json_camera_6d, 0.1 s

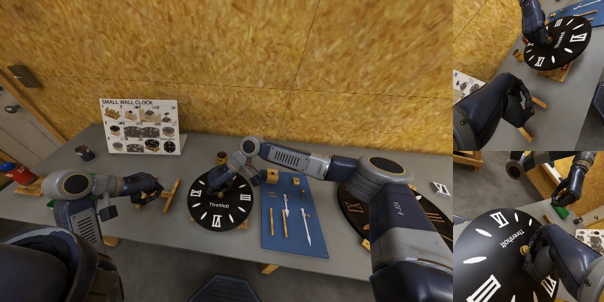R -27 162 582, -2 71 70, -96 19 -22, 3, tips 15 34 106, 19 59 108, 6 45 70, -10 42 62, -22 41 56. L -256 168 528, 0 71 70, -68 52 -52, 0, tips 17 -40 106, 20 -51 108, 6 -44 68, -10 -41 60, -22 -40 55. Base. Camera 634, 0 -71 -70
{"right": {"position": [-0.027, 0.162, 0.582], "rotation": [0.286, 0.676, -0.679, -0.958, 0.186, -0.218], "gripper": 0.003, "thumb": [0.015, 0.034, 0.106], "index": [0.019, 0.059, 0.108], "middle": [0.006, 0.045, 0.070], "ring": [-0.010, 0.042, 0.062], "little": [-0.022, 0.041, 0.056]}, "left": {"position": [-0.256, 0.168, 0.528], "rotation": [0.732, 0.478, -0.486, -0.682, 0.517, -0.517], "gripper": 0.000, "thumb": [0.017, -0.040, 0.106], "index": [0.020, -0.051, 0.108], "middle": [0.006, -0.044, 0.068], "ring": [-0.010, -0.041, 0.060], "little": [-0.022, -0.040, 0.055]}, "base": [0.000, 0.000, 0.000]}

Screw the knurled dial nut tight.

{"right": {"position": [-0.026, 0.164, 0.581], "rotation": [0.287, 0.675, -0.680, -0.958, 0.187, -0.219], "gripper": 0.005, "thumb": [0.018, 0.031, 0.106], "index": [0.018, 0.063, 0.108], "middle": [0.006, 0.045, 0.069], "ring": [-0.010, 0.042, 0.062], "little": [-0.022, 0.041, 0.057]}, "left": {"position": [-0.256, 0.168, 0.527], "rotation": [0.732, 0.479, -0.485, -0.682, 0.517, -0.518], "gripper": 0.001, "thumb": [0.018, -0.042, 0.105], "index": [0.020, -0.048, 0.107], "middle": [0.006, -0.044, 0.068], "ring": [-0.010, -0.041, 0.059], "little": [-0.021, -0.040, 0.055]}, "base": [0.000, 0.000, 0.000]}
